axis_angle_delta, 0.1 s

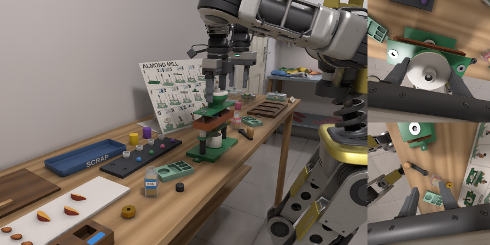R 322 -147 1016, 0 0 -100, 96 -28 0, 42. L 374 36 1005, 0 0 -100, -27 -96 0, 76. Base. Camera 231 891 1193, 27 -91 -31, -96 -28 0

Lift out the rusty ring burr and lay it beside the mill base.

right position: 0.0 0.1 0.0; gripper: 4.5
left position: 0.1 0.0 3.0; gripper: 6.6
base: 0.0 0.0 0.0
